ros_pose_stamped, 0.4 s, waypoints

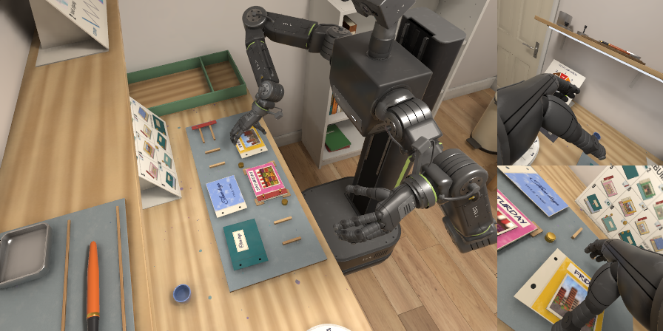R 433 -127 57, 2 1 -100, 99 10 2, 81, tips 13 -22 96, 18 101 97, 3 102 98, -11 102 95, -24 98 78. L 397 455 410, 72 -56 -41, -64 -76 -8, 81, tips 13 10 103, 18 -89 104, 3 -90 105, -11 -90 102, -24 -88 86. Base. Camera 631 736 946, -13 -63 -76, -95 29 -7
right_pose: {position: {x: 0.4328, y: -0.1266, z: 0.0566}, orientation: {x: 0.671, y: 0.742, z: 0.009, w: 0.005}}
right_gripper: {position: 0.0806}
right_thumb: {thumb_x: 0.0130, thumb_y: -0.0223, thumb_z: 0.0960}
right_index: {index_x: 0.0181, index_y: 0.1009, index_z: 0.0967}
right_middle: {middle_x: 0.0033, middle_y: 0.1020, middle_z: 0.0979}
right_ring: {ring_x: -0.0109, ring_y: 0.1017, ring_z: 0.0951}
right_little: {little_x: -0.0235, little_y: 0.0980, little_z: 0.0779}
left_pose: {position: {x: 0.3968, y: 0.4547, z: 0.4101}, orientation: {x: 0.782, y: -0.309, z: 0.520, w: 0.153}}
left_gripper: {position: 0.0806}
left_thumb: {thumb_x: 0.0127, thumb_y: 0.0103, thumb_z: 0.1033}
left_index: {index_x: 0.0177, index_y: -0.0890, index_z: 0.1043}
left_middle: {middle_x: 0.0033, middle_y: -0.0895, middle_z: 0.1053}
left_ring: {ring_x: -0.0105, ring_y: -0.0901, ring_z: 0.1021}
left_little: {little_x: -0.0237, little_y: -0.0879, little_z: 0.0857}
base: {forward: 0.0000, left: 0.0000, turn_left: 0.000}

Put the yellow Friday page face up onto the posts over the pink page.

right_pose: {position: {x: 0.4330, y: -0.1333, z: 0.0546}, orientation: {x: 0.685, y: 0.728, z: 0.004, w: 0.007}}
right_thumb: {thumb_x: 0.0126, thumb_y: -0.0221, thumb_z: 0.0967}
right_middle: {middle_x: 0.0033, middle_y: 0.1022, middle_z: 0.0978}
right_ring: {ring_x: -0.0109, ring_y: 0.1017, ring_z: 0.0952}
right_little: {little_x: -0.0235, little_y: 0.0988, little_z: 0.0769}
left_pose: {position: {x: 0.3968, y: 0.4549, z: 0.4102}, orientation: {x: 0.782, y: -0.308, z: 0.520, w: 0.154}}
left_thumb: {thumb_x: 0.0126, thumb_y: 0.0103, thumb_z: 0.1033}
left_ring: {ring_x: -0.0106, ring_y: -0.0901, ring_z: 0.1021}
